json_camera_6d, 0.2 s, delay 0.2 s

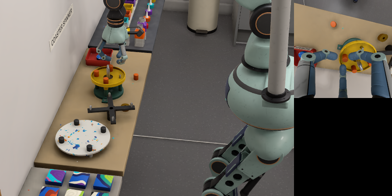R -117 -139 1822, -4 82 57, -44 50 -75, 31, tips 0 -24 133, 20 12 133, -20 12 133. Base. Camera 1840, 2 -82 -57
{"arm": {"position": [-0.117, -0.139, 1.822], "rotation": [0.900, 0.275, -0.339, -0.435, 0.501, -0.748], "gripper": 0.031, "thumb": [0.000, -0.024, 0.133], "index": [0.020, 0.012, 0.133], "middle": [-0.020, 0.012, 0.133]}, "base": [0.000, 0.000, 0.000]}

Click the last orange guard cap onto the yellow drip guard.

{"arm": {"position": [-0.085, -0.145, 1.837], "rotation": [0.731, 0.408, -0.547, -0.682, 0.399, -0.614], "gripper": 0.031, "thumb": [0.000, -0.023, 0.133], "index": [0.020, 0.012, 0.133], "middle": [-0.020, 0.012, 0.132]}, "base": [0.000, 0.000, 0.000]}
